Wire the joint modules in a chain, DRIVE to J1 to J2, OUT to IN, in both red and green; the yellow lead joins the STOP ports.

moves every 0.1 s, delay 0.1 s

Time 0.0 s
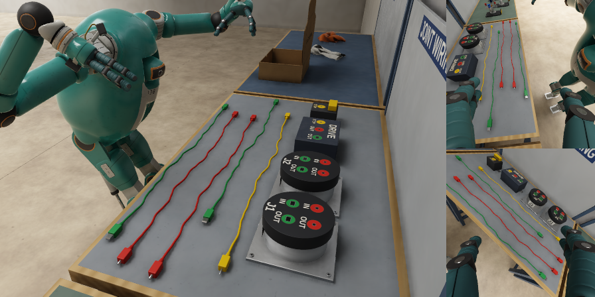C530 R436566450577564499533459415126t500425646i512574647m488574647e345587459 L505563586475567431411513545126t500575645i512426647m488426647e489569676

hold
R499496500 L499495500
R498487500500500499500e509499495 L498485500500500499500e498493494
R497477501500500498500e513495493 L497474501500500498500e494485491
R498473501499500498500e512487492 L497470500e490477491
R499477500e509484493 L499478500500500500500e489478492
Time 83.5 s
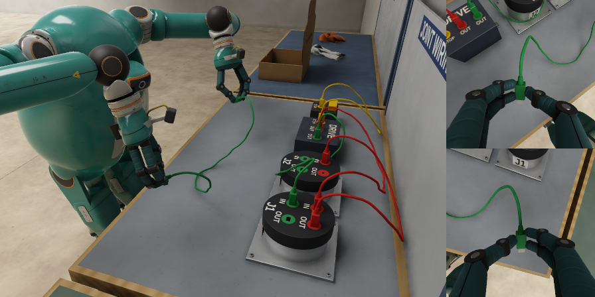C530 R467595395537593491495493400011t500487644i512515646m488515645e377549370 L505594497529589463418502442011t500513643i512485646m488486646e496561589

R521498499496515481500 L503499471483487485500
R523498499495513479500 L504499471484488484500
R524498498494510478500 L505500471484488483500t500474485i500523489m500524488e498540469
R526499498493506477500 L506500471485487483500t500470482i500526487m500527486e491552463
R527500497493502476500e502536503 L508501471486486482500t500467479i500529485m500529484e485554460
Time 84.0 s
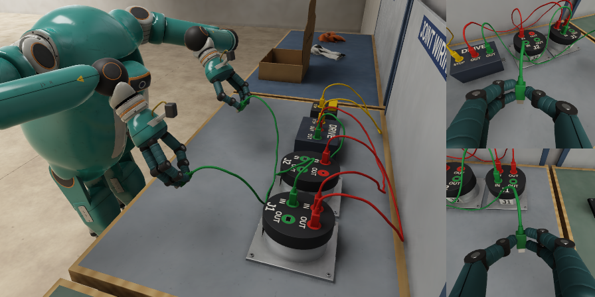C530 R479594394564572472468492406011t500487644i512515646m488515645e380559370 L507594480561562450435503424011t500513643i512485646m488486646e496579575

R527499496493500476500t500527485i500474487m500477489e498549507 L511499470487486481500m500530484e481548461
R529502495493499476500t500530482i500472485m500474487e498564513 L516503467488486481500e476547459
R532502493492499475500t500533479i500469483m500471485e499571521 L522503464489485481500e470544455
R538504490493499476500i500468482m500470484e506574531 L531505461493484483500e466538450
R547506486494499478500e517565535 L541507459496484488500e466525445
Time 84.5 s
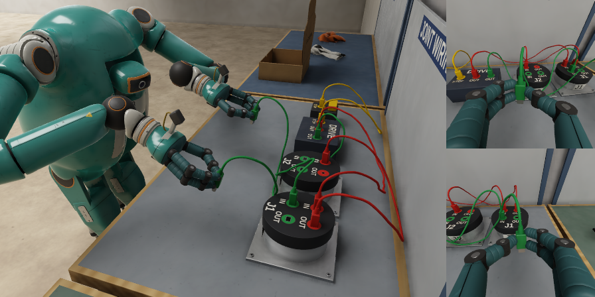C530 R496594391588534466465495406010t500487643i512514646m488514645e381592379 L517593462588527460458502409010t500513643i512486646m488486645e482603550

R553508484496500485500e530541527 L547509459498486493500e470511446
R555508485499500493500e540518517 L549509461500490497500e475499448
R547506487e538505510 L542509469501494499500e486489460
R534505490500500499500e528500506 L531507478
R521502493 L521503487
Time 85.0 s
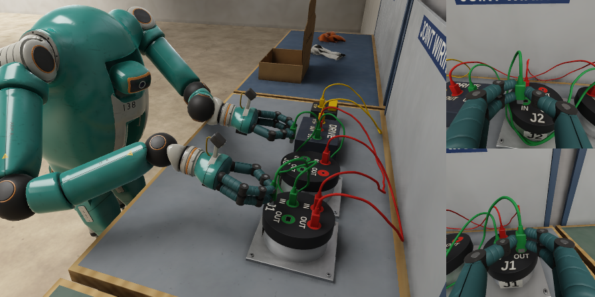C530 R522597384592517465465499406010t500487643i512514646m488514645e398603388 L540597443596518479478504403010t500513643i512486646m488486645e472602526

R512501497i500469483m500471485 L513502492500500500500
R506500498t500528484i500473486m500475488 L507501496t500470482i500527486m500527486
Rt500523489i500477489m500479491 Lt500475487i500523489m500523489
Rt500523488 Lt500477488i500521490m500521490
Rm500479490
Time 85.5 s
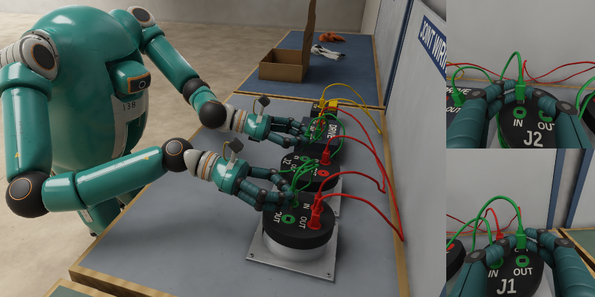C530 R527598382592516465465499406011t500486644i512514646m488514646e401603389 L545598440596517479478504403011t500514643i512486646m488486646e473599524

R500500500
R499505500 L499505500500501500500
R498511500500501501500 L498511501500502501500e491511502
R498513501 L499514501e490513503
R499510501500501500500 L500512501499502500500e494509503
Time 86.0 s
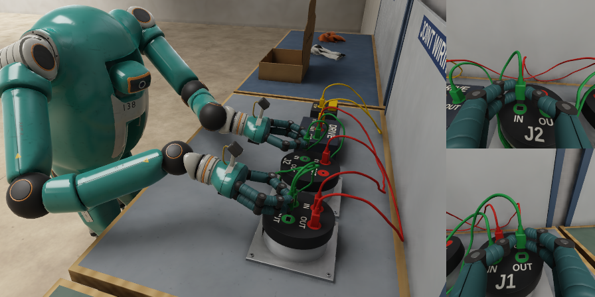C530 R526602383592517464464499407011t500486644i512514646m488514646e400605390 L544602440596518477476504403011t500514643i512486646m488486646e470602525

R501508499500501500500 L502510501e498504503
R502505499 L503506500e500500501
R502506499 L502506499
R501507499 L502506500
R501506500500500501500t500525487i500476488m500478490 L501506500
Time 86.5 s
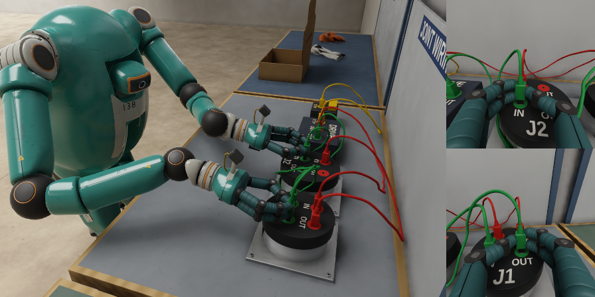C530 R527605382592517464463498407011t500486644i512514646m488514645e400607392 L545606440595518476475503403011t500514644i512486646m488486646e469604525

R500508500t500529484i500473486m500476488 L500507500501500501500
Rt500532481i500470484m500473486 Lt500476488i500522490m500522490
Rt500534478i500469482m500471484 L500506500t500472484i500525487m500525487
R501504500 Lt500469481i500528485m500528485
Lt500467479i500529484m500530483
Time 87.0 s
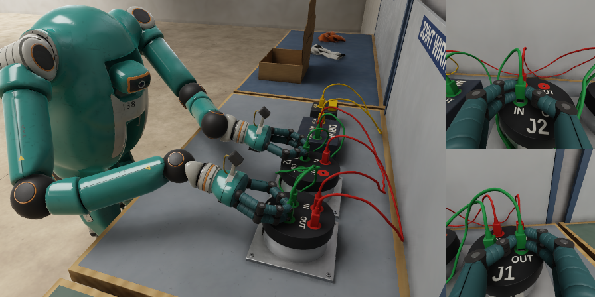C530 R526606382592517464463498407010t500487644i512514646m488514645e400607392 L545607440595518476475504403010t500514644i512486645m488486646e469604525

hold
R501507499501500502500 L501507500500500502500
R501510499501500503500 L502510500501500503500
R502514499502500504500 L502514500501500504500
R502517499502500504500 L502516500501499505500
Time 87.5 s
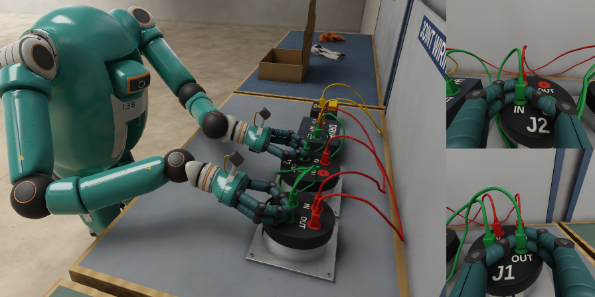C530 R527607382591519464464498407010t500487644i512514646m488514645e400606392 L545608440595519475474503403010t500513643i512486645m488487646e469603525

R502518499502500504500 L502518500501499505500t500466477i500529485m500529484
R502516499502500504500t500535476i500470484m500471485 L503518499502500504500
R502516499
Re500500499
R502512499501501501500 L502513500500499502500
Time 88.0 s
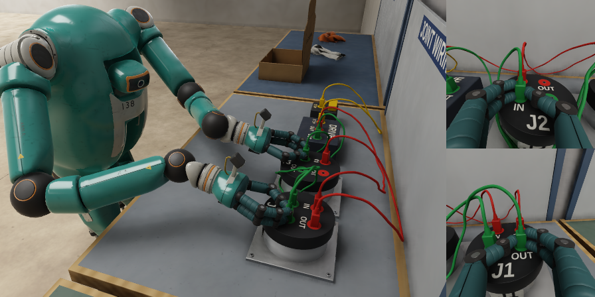C530 R526608382591521464464498407010t500487643i512514646m488514646e401606392 L545609440595521476474504403010t500513643i512486645m488486646e469603524

R501506500500500499500 L501507500499499500500e494509501
R501502500499500498500 L501503500499500499500e493509501
R501499500499500498500 L501500500499500499500
R501500500 L501501500
R501502500501500501500 L501503500500500501500
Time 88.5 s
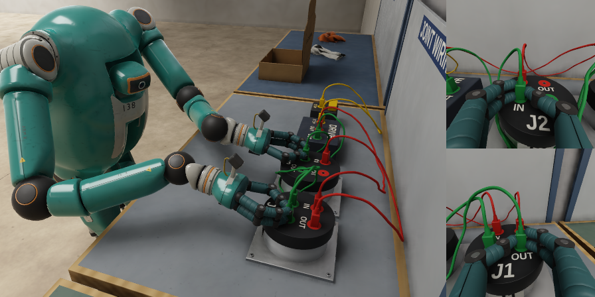C530 R526608382591517463463498407010t500487643i512514646m488514646e400608393 L545608440596517476475504403010t500513643i512486645m488486646e467606524

R501503500 L501503500500500502500
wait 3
Rt500530481i500474487m500475488 Lt500471482i500525488m500525488
Rt500514494i500488496m500489496 L500504500t500487494i500511496m500511496
Rt500499500i500501500m500501500 Lt500501500i500499500m500499500
Rt500498500i500502500m500502500 L501504500t500502500i500498500m500498500
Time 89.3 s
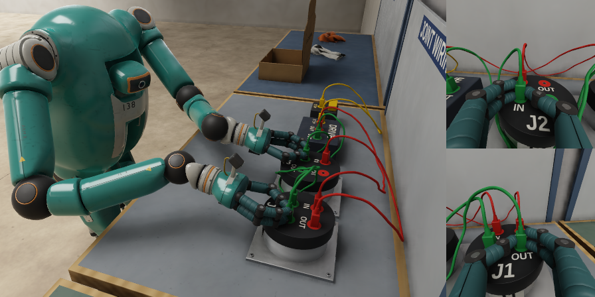C530 R526608382591518463463498407012t500486644i512515646m488515646e400608393 L545608440595518476475503403012t500514643i512485646m488486646e467605524

Rt500497500i500502500m500502500 Lt500503500i500497500m500497500
R501503499t500497500i500503500m500503500 Lt500503500i500497500m500496500
Rt500497500i500503500m500503500
Rm500504500 Lt500501500
Lm500496501
Rm500504500 Lm500495501
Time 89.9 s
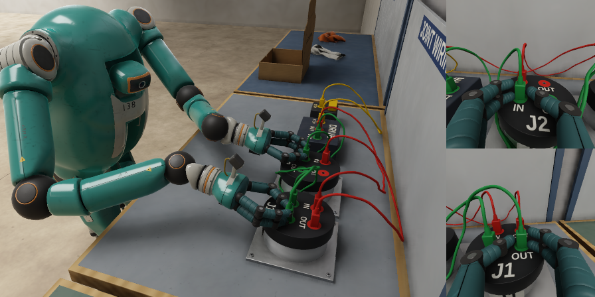C530 R527608382591518463463498407021t500482644i512520646m488519645e400608393 L545608440595518476475503403019t500518644i512481646m488484645e467605524

hold
Lm500495501
Rm500503501 Lm500495501
Lm500495501
hold
Lm500494502
Rm500502501
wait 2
R492499504 L493501504
R482496508e484500495 L483499506
R470492512e474499493 L471494509
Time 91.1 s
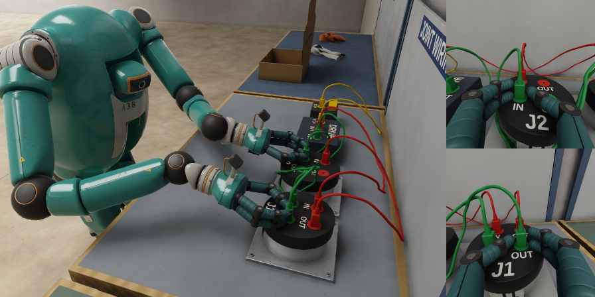C530 R524608383591519463463498407022t500482644i512520646m488522646e397608392 L543608441595519476475503403021t500518644i512481646m488479647e465608526

R461488515t500499500i500501500m500499500e467499493 L462489511
R456487515t500497501e463498494 L458487513t500501500i500499500m500500499
R455489511t500496501i500502500m500499500e461498495 L458489516t500503501i500498500m500501499
R455488500m500501500e458500499 L463488523t500504502
R456488489t500498501m500501500e455494498 L470488531
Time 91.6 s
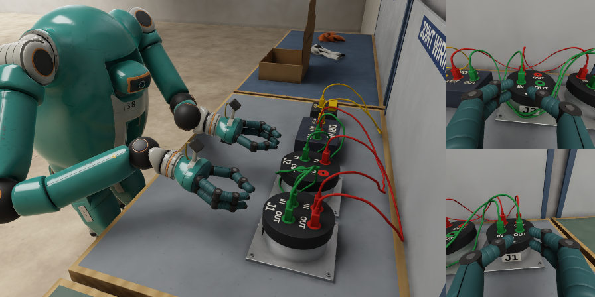C530 R502601389591518463463498407026t500479645i512521646m488521646e377607389 L522603448595519475474503403024t500520644i512480646m488478646e458617532

R459488479 L477487538t500503501i500499501
R463489472t500499501 L483487542
R465491469e456476495 L487490543e498512530
R466490470e459480500 L489490542501499499500i500499500e500509529
R471492474e465482502 L492491535e499507524
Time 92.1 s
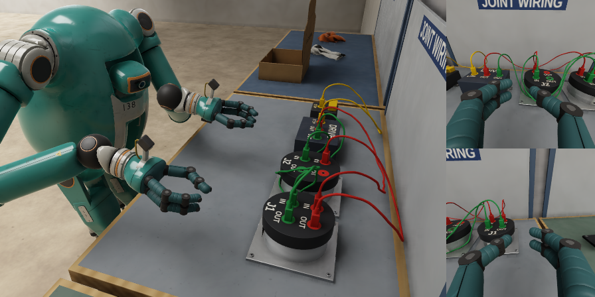C530 R481595376591518463463498407028t500477646i512522646m488522646e352596386 L511596469595520475474503403028t500523645i512478647m488478646e455624547

R478494480500500500500e474484502 L494493526e498505517
R486496487 L496496516
R493499493 L498498509
R497500497 L500499504
hold
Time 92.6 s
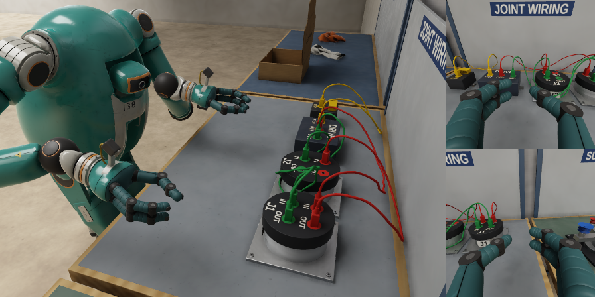C530 R472592368591518464463498407028t500477646i512522646m488522646e344590386 L508593479595519476475504403028t500523645i512478647m488478646e454626553

hold
hold
hold
hold
hold
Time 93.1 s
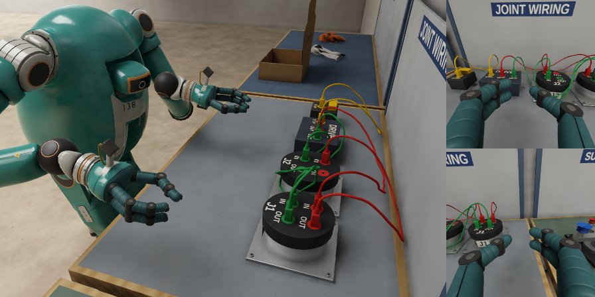C530 R472592368591518463463498407028t500477646i512522646m488522646e344590386 L509593479595519476475504403028t500523645i512478647m488478646e454626553

hold
hold
hold
hold
hold
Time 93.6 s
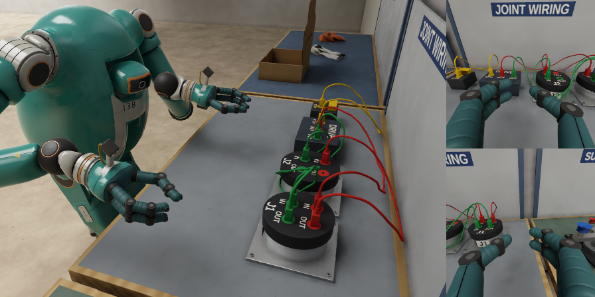C530 R472592368591518463463498407028t500477646i512522646m488522646e344590386 L509593479595519476475504403028t500523645i512478647m488478646e454626553

done
